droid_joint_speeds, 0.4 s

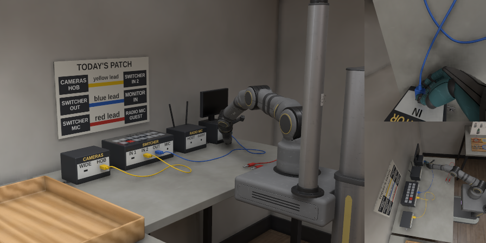R joints 26 73 -2 48 125 -23 69, 643 -396 43, 63 -78 -7, -7 3 -100, 6, tips 14 29 104, 19 49 105, 5 48 105. Torso joints 523. Base. Camera -601 1241 522, 67 -71 -20, -73 -69 0

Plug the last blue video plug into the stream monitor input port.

[-0.02, -0.05, -0.05, 0.10, -0.03, 0.05, 0.07, 1.00, 0.000, 0.000, 0.002, 0.000, 0.000, 0.000, 0.000, 0.000, 0.000, 0.000, 0.000, 0.000, 0.000]
